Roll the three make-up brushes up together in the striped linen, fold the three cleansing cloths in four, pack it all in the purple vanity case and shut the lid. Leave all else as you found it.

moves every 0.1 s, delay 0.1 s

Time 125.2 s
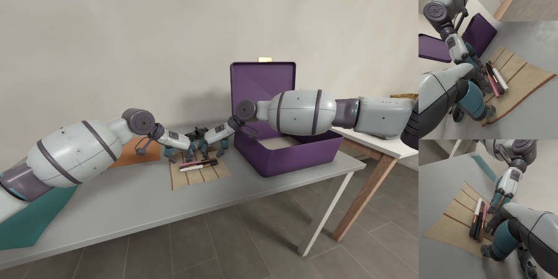C528 R508596396490596524401493487036t521530653i530586654m506586654e628526323 L473596387494594534404503473036t521470653i530414654m506414654e382567278 E484528

hold
hold
R500501500
L499501501
R500502500 L499502501
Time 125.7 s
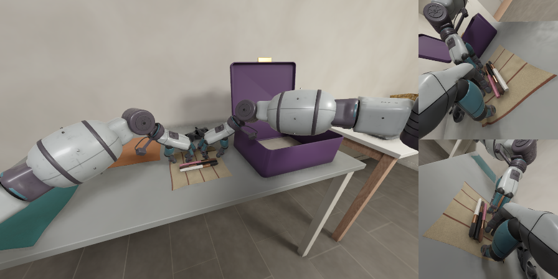C528 R508596396490596525401493487036t521530653i530586654m506586654e628526323 L473596387494594534404503473036t521470653i530414654m506414654e382567278 E484528

hold
R500502501 L500501500
L500501500
R500501500 L500502501
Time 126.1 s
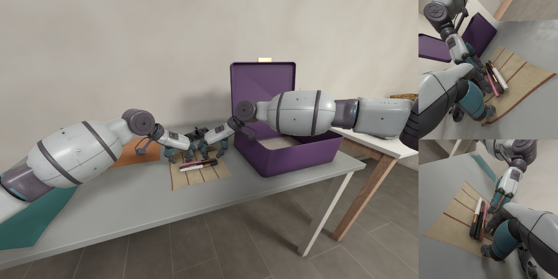C528 R508596396490596525401493487036t521530653i530586654m506586654e628526323 L473596387494594534404503473036t521470653i530414654m506414654e382568278 E484528

R500501499 L500502500
R501502497 L501502497
R502502494 L502502494
R502502492t501500501 L503503492
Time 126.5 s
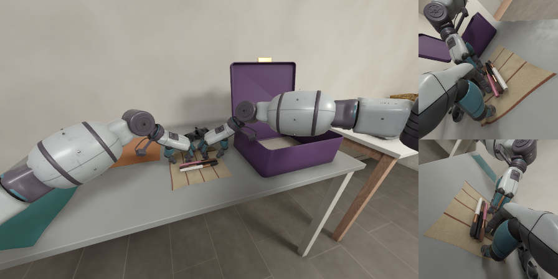C528 R508597396490596525401493487036t520530653i530586654m506586654e628527323 L473597387494594534404504473036t521470653i530414654m506414654e382568278 E484528

R503503491 L503503492
R503503491 L502504492
R503504492t503499501 L502504492i501499501
R503504491t504498501 L502505492
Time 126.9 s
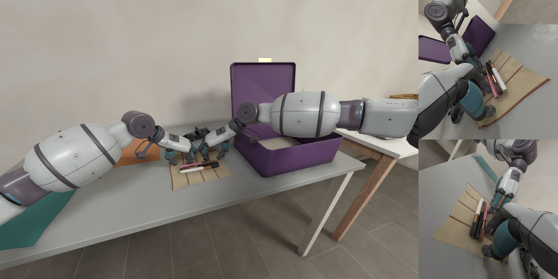C528 R509597393490596525401493487035t519531653i530586654m506586654e630526322 L474597384494594535404504473036t521470653i529414654m506414654e381569277 E484528

R503504491t505498501 L502505492
R503504491t506498500 L503505491
R503505491t507497500 L503506491499500501500
R504505491 L503506491
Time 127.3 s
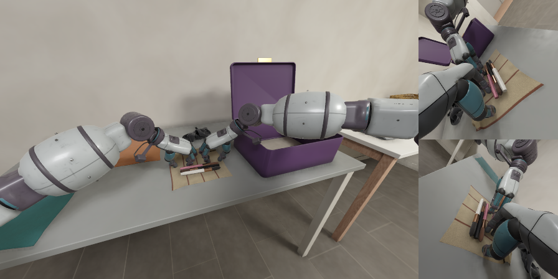C528 R510597389490596525401493487035t518531653i530586654m506586654e632526320 L475597381494593535404504473036t521470653i529414655m506414654e380569276 E484528

R504505491t507497501 L503506491
R503505491t508497501 L503506491
R503505491 L502506491i502498500
R503505491 L502506491
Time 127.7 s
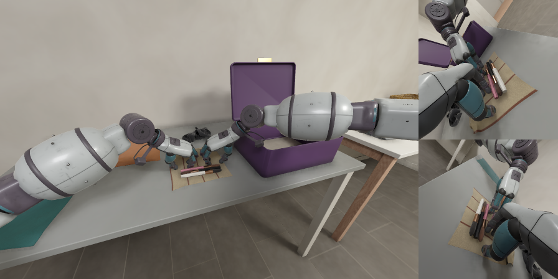C528 R512597386490596525401493487035t519531653i530586654m506586654e635525319 L476597377494593535404504472036t521470653i529415655m506414654e378570274 E484528

R503505492t508497501 L502506492
R503505495 L502506495i501498501
Rt508497501
Rt507497501
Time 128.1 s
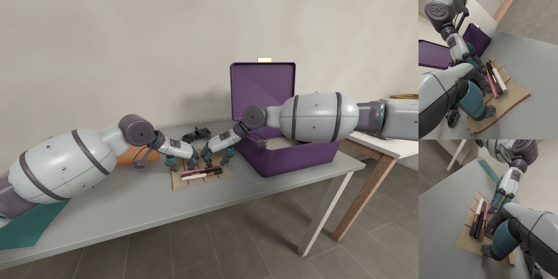C528 R513597383490596525401493487035t521530653i530586654m506586654e637525317 L477597374494593535404504472036t521470653i530414654m506414654e378570273 E484528

Rt507496501
R500505500t506496501
R500501501t506496501 L500501502
R500495502t505497501 L500495503
R500490502499499500500t504498501 L500489502498500501500
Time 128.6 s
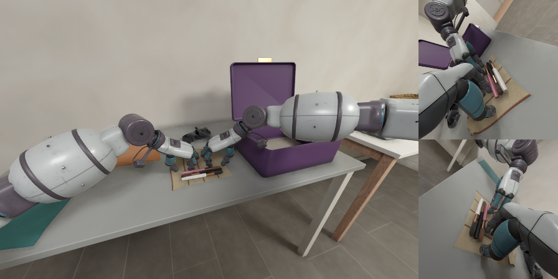C528 R513596383490596525401493487037t526528654i530586654m506586654e637525317 L477597374494594534404504473037t521470653i531413655m506414654e378570273 E484528

R500486500498498500500t498501500 L500485500496500500500i500501500
R501487495496496498500t495502499 L501487494493499499500i499501499
R503491492494494497500t494503499 L502491489490499499500
R504495487493493496500 L502494484489499499500i499501500
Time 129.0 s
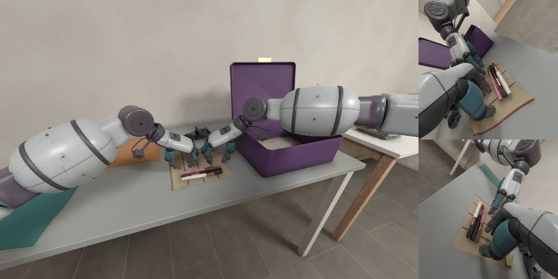C528 R513591381491597521402494483037t524529653i530586654m506586654e636523317 L478591372495596527404503472036t521470653i530413655m506414654e379567275 E484528

R506497484492493496500 L502496480489498498500
R507497482493494497500 L503497478490499498500e496496497
R507498482493495498500 L502498479492500497500
R507500481494496499500 L502500479494500496500
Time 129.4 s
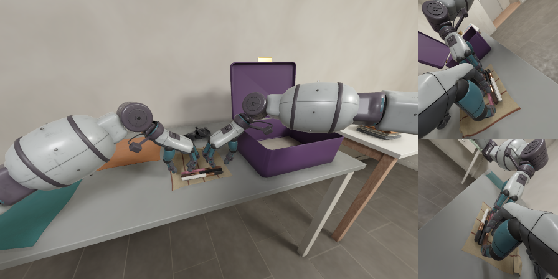C528 R516590374494599510403497474036t521530653i530586654m506586654e635523317 L479590363497599513405501470036t521470653i530414655m506414654e379565275 E484528

R507501481494497501500 L502502478495500496500
R507501481494498502500 L503502478495500495500
R507502482495498501500 L503501479495500495500
R506504485495498501500 L501503483495500496500
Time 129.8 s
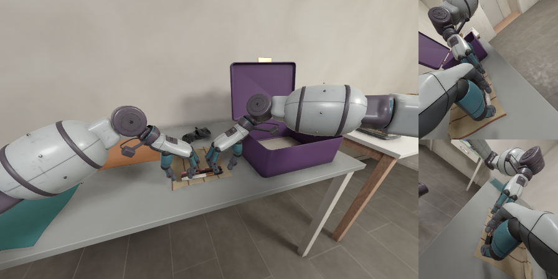C528 R519590366492600501405493471036t521530653i530586654m506586654e638524315 L480590354504600506405505470036t521470653i530414655m506414654e375568272 E484528

R504506489496498501500 L501505488496500497500
R502510493 L501509492
R501513495 L501513495e497504495
R500513497 L500514497
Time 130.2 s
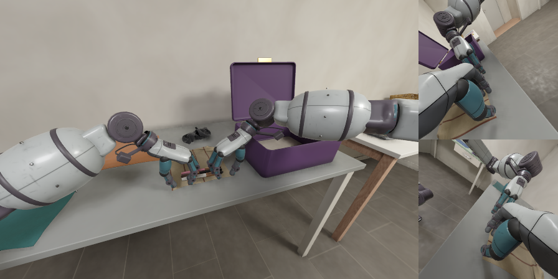C528 R520593361492600497405491469036t521530653i530586654m506586654e641526314 L481593349507600502405507469036t521470653i530414655m506414654e374571268 E484528

R500510499 L500511498
R500506500 L500507499
hold
hold
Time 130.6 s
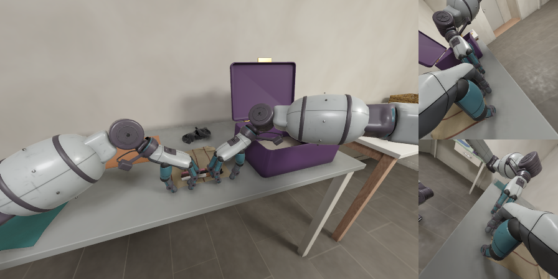C528 R520596360492600497405491469036t521530653i530586654m506586654e641527314 L481597348507600502405507469036t521470653i530414655m506414654e373572267 E484528

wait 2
R499501504 L499500504
R498501508t500499500 L498500508
R497500510 L497500510
R496500510 L497499509
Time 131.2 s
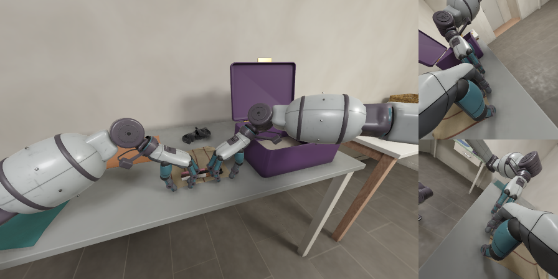C528 R520597363492600497405491469036t522530653i530586654m506586654e640527315 L481597350507600502405507469036t521470653i530414655m506414654e374572268 E484528

R496500510 L497499509
R497500510 L498499509
R497500510e493504506 L498500509
R497499510 L497499509
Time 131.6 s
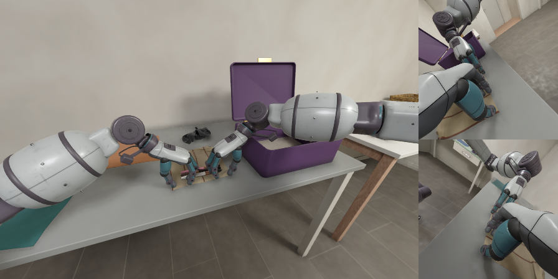C528 R518597367492600497405491469036t522529653i530586654m506586654e637527317 L479596354507600502405507469036t521470653i530414655m506414654e375572269 E484528

R497499509 L497499509
R497499510 L497500509
R497499510 L497500509
R497500510 L497499509
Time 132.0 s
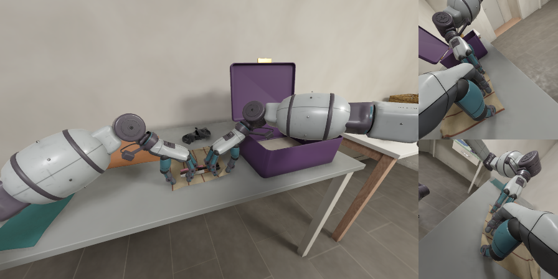C528 R517597371492600497405491469036t522529653i530586654m506586654e634528319 L478597358507600501405507469036t521470653i530414655m506414654e376572271 E484528

R497500510 L497499510
R496500509 L498499509
R497499509 L498499509
R497499509500500500500 L498499508
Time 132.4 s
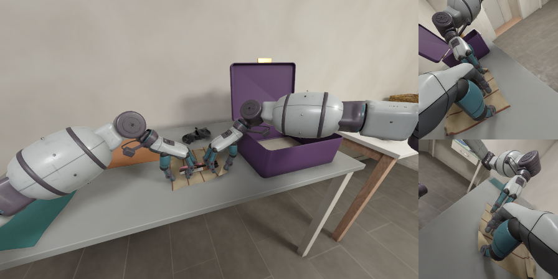C528 R515597375492600497405491469036t522529653i530586654m506586654e631528321 L477596362507600501405507469036t521470653i530414655m506414654e378572273 E484528

R498500506 L498499505
L499500502
hold
hold
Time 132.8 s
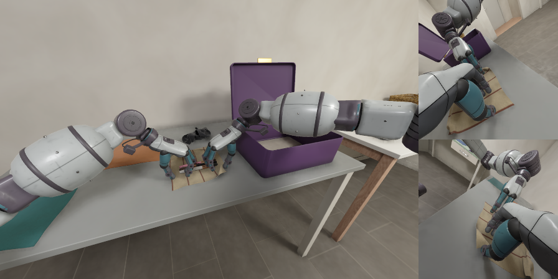C528 R515596377492600497405491469036t522529653i530586654m506586654e629528322 L476596364507600502405507469036t521470653i530414655m506414654e379572274 E484528

L500500500
hold
R500500499
R500500496
R500500494
R500500494
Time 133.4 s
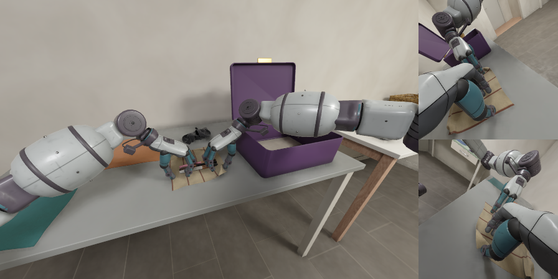C528 R515596376492600497405491469036t522529653i530586654m506586654e630528322 L476596364507600502405507469036t521470653i530414655m506414654e379572274 E484528

R500500494
R499501494
R499500495
R500500498
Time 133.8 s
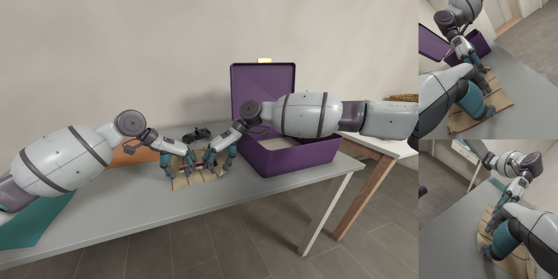C528 R515597374492600497405491469036t522529653i530586654m506586654e631528321 L476596364507600502405507469036t521470653i530414655m506414654e379572274 E484528

hold
hold
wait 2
R500501500
R500502500
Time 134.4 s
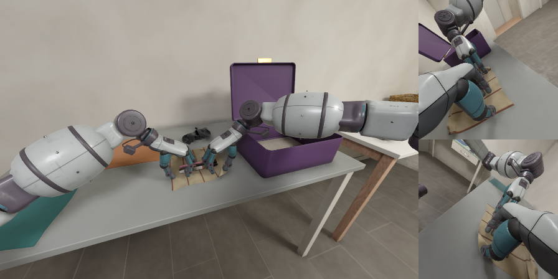C528 R515597373492600497405491469036t522529653i530586654m506586654e631528321 L476596364507600502405507469036t521470653i530414655m506414654e379572274 E484528

R500503500
R500500500
Rt500501500
hold
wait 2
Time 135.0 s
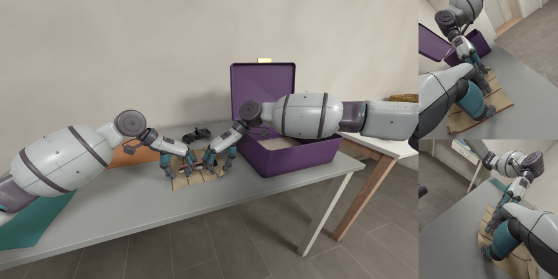C528 R515597373492600497405491469035t522530653i530586654m506586654e631528321 L476596364507600502405507469036t521470653i530414655m506414654e379572274 E484528

hold
hold
Rt500499500
R500501500
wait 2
R501502499
R502501497
R502501495
R502501494t500499501
R502501494
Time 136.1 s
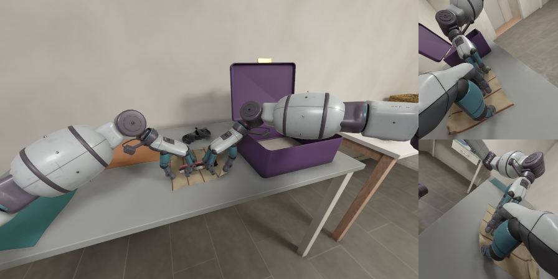C528 R515597372492600497405491469035t521530653i530586654m506586654e632528321 L476596364507600502405507469036t521470653i530414655m506414654e379572274 E484528

R503501494t501499501
R503501494
R503502494
R502502494t502499500
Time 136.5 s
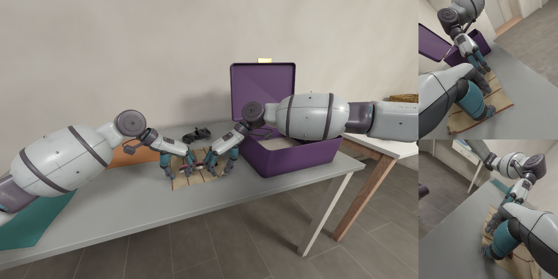C528 R516597370492600497405491469036t520530654i530586654m506586654e634528319 L476596364507600502405507469036t521470653i530414655m506414654e379572274 E484528

R503501494
R503501494
R503502494
R502501494
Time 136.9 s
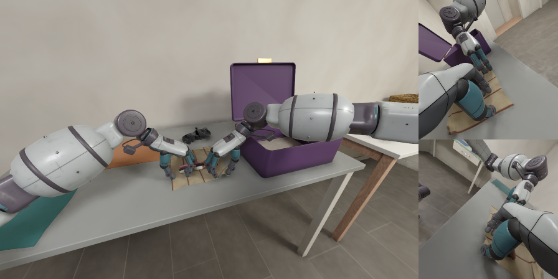C528 R517597367492600497405491469036t521530653i530586654m506586654e636528318 L476596364507600502405507469036t521470653i530414655m506414654e379572274 E484528

R502501495
R502501496
hold
hold
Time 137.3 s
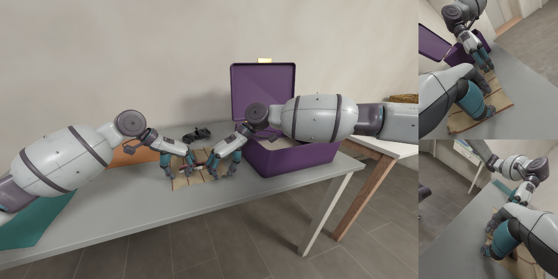C528 R518597365492600497405491469036t521530653i530586654m506586654e637528317 L476596364507600502405507469036t521470653i530414655m506414654e379572274 E484528

hold
hold
R500496501t501498500i500501501m500501501 L501498499t500501500i500499500m500499500
R499491502 L502497498
R498491503t500499500i500501500m500501500 L502497497
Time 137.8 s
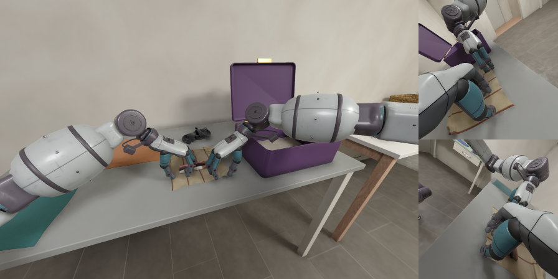C528 R518596365492600497405491469038t522529653i530587655m506587655e637528316 L477596363507600502405507469037t521471653i530414655m506413654e379571274 E484528

R498495504 L502499496
R496498506t499501500 L503500496
R494500509 L504500496
R493501510 L504500496
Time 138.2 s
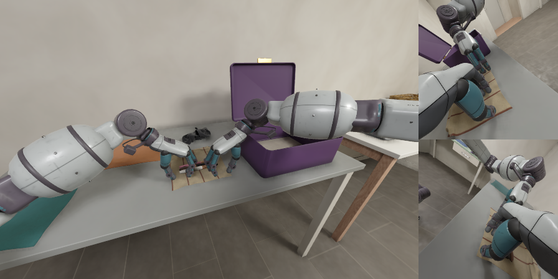C528 R517594367492600497405491469038t522528653i530587655m506587654e636527317 L478595362507600502405507469038t521471653i530413655m506413654e378571273 E484528

R493501511 L504500496
R494500510 L503501497
R496501508 L502501497
R498505505 L501502498
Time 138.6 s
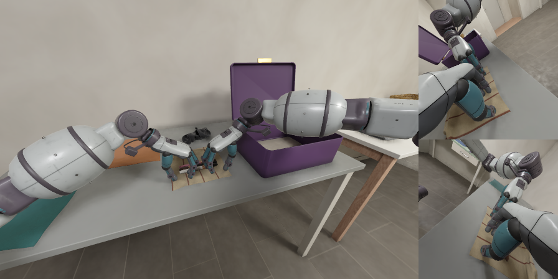C528 R514594371492600497405491469038t521529653i530587655m506587654e632526320 L479595360507600502405507469038t521471653i530413655m506413654e378572273 E484528

R499507502 L500503499
R500506501 L500503500
hold
hold
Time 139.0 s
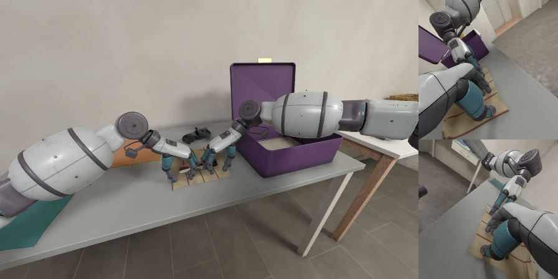C528 R514597373492600497405491469038t521529653i530587655m506587654e631527321 L479596360507600502405507469038t521471653i530413655m506413654e378572273 E484528

hold
L500501500
R500502500 L500502500
R500503500 L500503500
R500503500 L500503500
R500500500 L500499500
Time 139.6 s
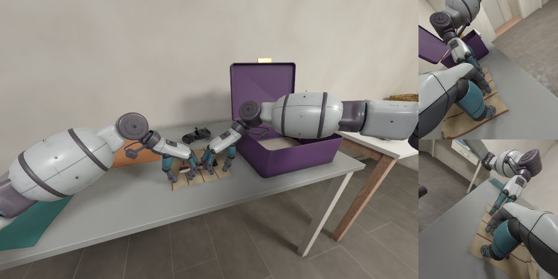C528 R514597373492600497405491469038t521529653i530587655m506587654e631527321 L479597360507600502405507469038t521471653i530413655m506413654e378573273 E484528

L500498500
hold
hold
hold
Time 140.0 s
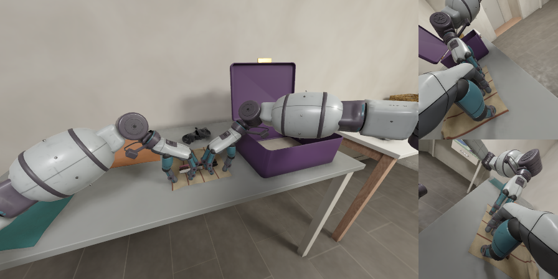C528 R514597373492600497405491469038t521529653i530587655m506587654e631527321 L479597360507600502405507469038t521471653i530413655m506413654e378573273 E484528

hold
Ri500499500
R500501500 L500501500
R500503500 L500503500
L500503500
R499504500 L500503500
R499503500 L500503501
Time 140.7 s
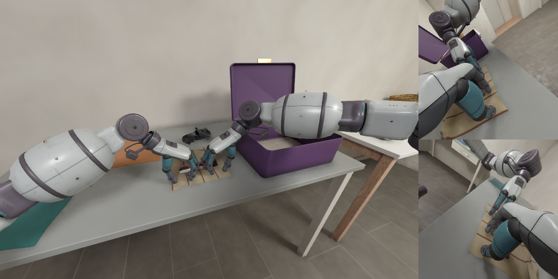C528 R514597373492600497405491469037t521529653i530587655m506587654e631527322 L479597360507600502405507469038t521471653i530413655m506413654e378573273 E484528

R500503500
hold
Rt500502500i500499500m500499500 L500503500t500498500i500502499m500501500
Rt500503500 Li500503499
Rt501508498i500495499m500498499 Lt500493499i500506499m500502500
Rt501514497i500492498m500496499 Lt501487497i500508498m500503499
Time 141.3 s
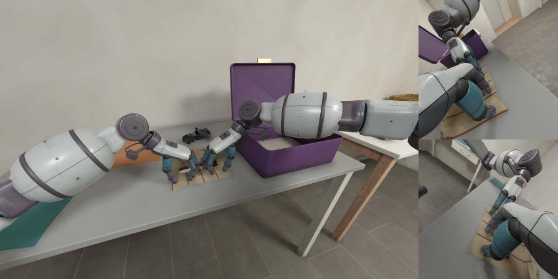C528 R514597373492600497405492469036t521529653i530586655m506587654e631527322 L479597360507600502405507469036t521470653i530415654m506413654e378573273 E484528

Rt501514497i500491498m500495499 Lt501485497i500509498m500504499
R500502500t502517496i500490498m500494499 Lt502482495i500511497m500506498
Rt501513497i500492498m500495499 L501501500t501490498i500506499
R500501500t499488503i500507502m500502501 L500501500t500497500m500503500
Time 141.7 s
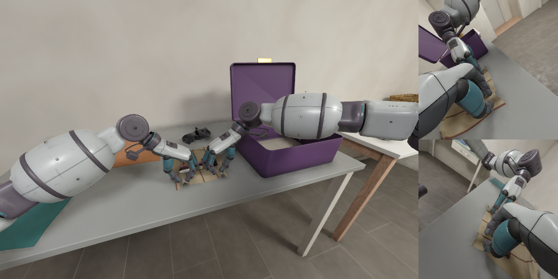C528 R514598372492600497405491469013t522545650i530576652m506581653e631528321 L479598360507600502405507469013t522455650i530426652m506418653e378573272 E484528

R499502500m500503502 L500502500t499505502i500498502
R499503500 L500503500t499507502i500497502
Rt499488503 Lt499507503m500500501
Rt499488503 L500504501t499507503i500498501
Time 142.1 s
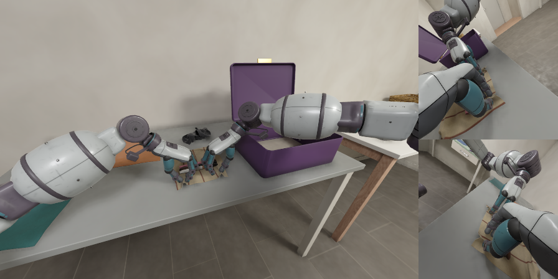C528 R513598373491600497405491469021t522541651i530582654m506583655e631528322 L480599360507600502405507469008t522452650i530426653m506421653e378574273 E484528

Rt499487503 Lt499508503
Rt499487503 L499504501m500501500
Rt499487502 Lt499515503i500494501m500498501
R500501501t499487502 L500501501t499518503i500493501m500496501
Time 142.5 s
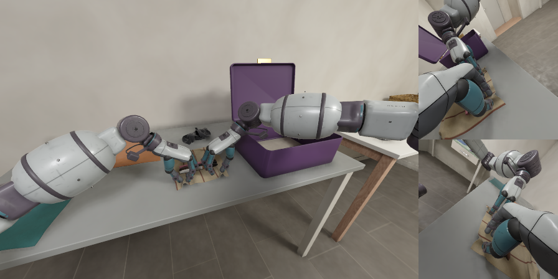C528 R513597373492600497405491469025t522537653i530582654m506583655e631528322 L480598360507600502405507469010t522453651i530425654m506421654e379574273 E484528

Rt499487502 Lt499520503
Lt499517502
Rt500494500 Lt499514502
Rt500496500
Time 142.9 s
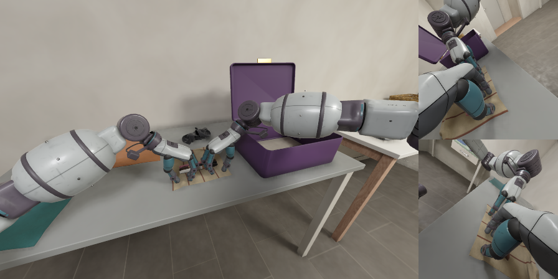C528 R513597373492600497405491469034t521529654i530582654m506583655e630527322 L480598360507600502405507469029t522467653i530418655m506417655e379573273 E484528

Rt500498500
Rt500499500 Lt500507501
Rm500499500 Li500501500m500501500
R500503501t501502499i500501500 Lt500501500
R500504501t501508499i500498500m500498500 Lt500495499i500504499m500502499
Rt501514498i500494499m500497499 Lt501490498i500506498m500503498
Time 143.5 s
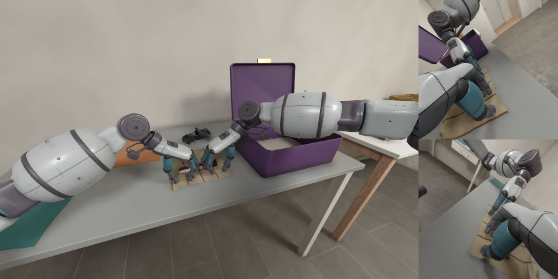C528 R513597373492600497405491469033t521529653i530583654m506582655e630527322 L480597360507600502405507469031t521470653i530419655m506418655e379573273 E484528

Rt502519496i500490498m500495498 L499503501t501487498i500508498m500504499
Rt501517496i500490498m500494498 Lt501489498
Rt499493502i500504502m500501501 Lm500502500
R500501500t499490503i500505502 L501502500t500496499i500503499m500503499
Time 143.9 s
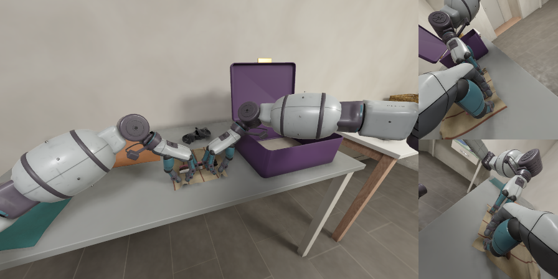C528 R513598372492600497405491469006t523548650i530573653m506576653e630528322 L480598360507600501405507469013t522458651i530427653m506422654e379573273 E484528

R500502500t499495502i500502501m500501501 L500502500t500499500i500501500m500502500
R500504500t499493502i500502500m500501500 L500502500t500501501
Rt499492502 Lt500503501i500499501
Rt499491502i500502500 L500503501t500504501i500499501
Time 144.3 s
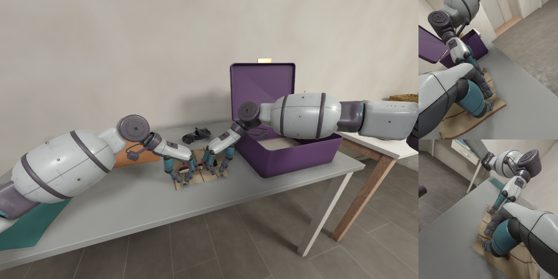C528 R513598373492600497405491469017t522541652i530578654m506579654e630528322 L480598360507600502405507469010t522456651i530428653m506424653e379574273 E484528

Rt500490502 Lt500505502i500499501
R501504501 Li500499501m500500501
Rt500492502 Lt499506502
Rt500497501 Lt499505501m500501500
Rt500503500i500498500m500499500
R501504501t501510497i500493498m500497499 Lt500501500i500503499m500502499
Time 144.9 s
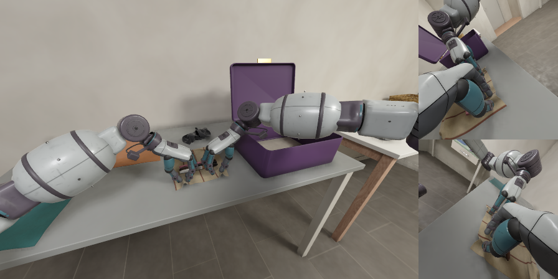C528 R513597373492600497405491469020t522540653i530579654m506580654e630527322 L480598360507600502405507469011t522456651i530426654m506424654e379574273 E484528

Rt502518495i500488497m500494498 Lt500497500i500505499m500503500
Rt502521493i500486496m500492498 Lt500493499i500507498m500504499
Rt501513495i500491497m500494498 L500503500
R500501500t500504499i500496499m500497500
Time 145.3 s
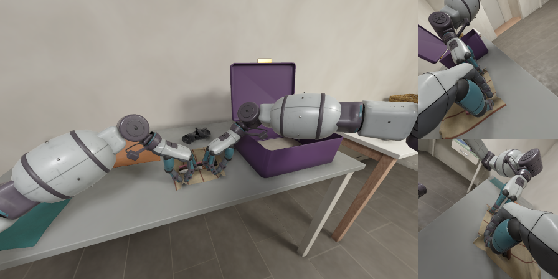C528 R513598373492600497405491469000t523555649i530569652m506573652e630528322 L480598360507600502405507469003t522453651i529432653m506428653e379574273 E484528

R500502500t500497501i499500500m500501501 Lt500501500i500500501m500501500
R500503500t499492503i500503501m500503502 Lt500503501i500499501m500500501
R500504500t499492503i500503501 Lt500504502i500498501
Rt499491503i500503501 Lt500505502
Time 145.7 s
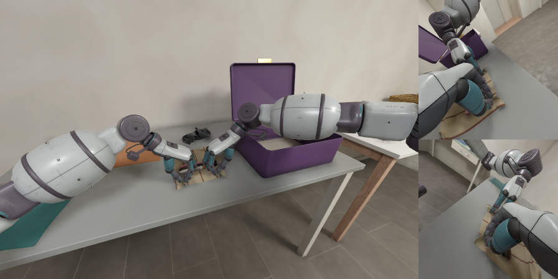C528 R513599372491600497405491469000t522554649i530571653m506573653e630528322 L480598360507600502405507469001t522452651i529432653m506428654e379574273 E484528

R501504501i500502501 L500503501
Rt500495502i500499500 L500504501i500499500
Rt500498502i500497500m500499500 Lt500506502i500498501m500499501
R501504501t501505499i500493498m500497499
Rt502512496i500488496m500494498 L499503500t500500501i500502499m500501499
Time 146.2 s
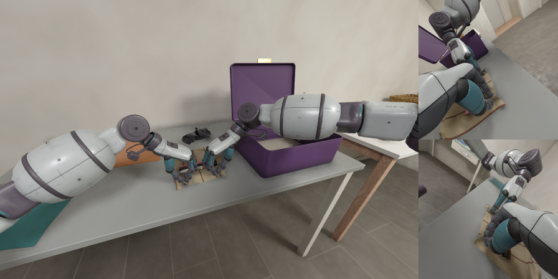C528 R513598373491600497405491469000t522553650i530572653m506574654e630528322 L480598360507600502405507469003t522453651i530430654m506428654e379574273 E484528

Rt501510496i500490496m500494498 Lt501494499i500507498m500504499
Rt501507498i499493498m500497499 Lt501492498i500507497m500504498
Rt502511495i499490496m500497499 Lt502486495i500510497m501506498
Rt502513495i499489496m500497499 L501503501t502482493i500513495m501507497
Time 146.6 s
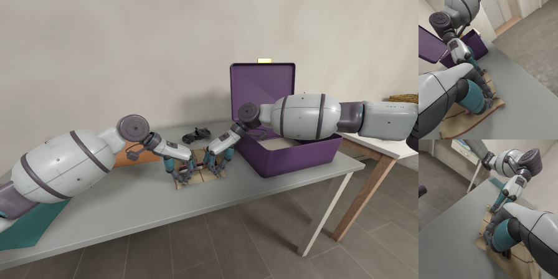C528 R513599373491600497405491469000t522556649i530568653m506568652e630528322 L480598360507600502405507469000t522450651i530433653m506431653e379574273 E484528

R500503501i500488495 Lt502482493
Lt502482493
Rt503514494m500498499 Li498513495m500503499
R500503500 Li498514495
Lt503482493i499514494m500504499
Li500515494
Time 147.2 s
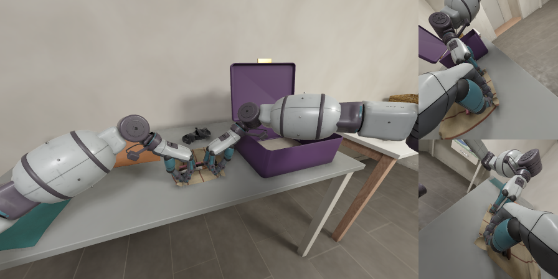C528 R513599373491600497405491469000t521557649i530568653m506566652e630528322 L480598360507600502405507469000t521448651i530434654m506435652e379574273 E484528

Lt503481493
Lm500504498
Lt503481492i498515494m500505498
R500502500 L500502500
R501500500 L499500500t503481492
R501498500 L499499501
R501497500 L499498500i499516493m501505498
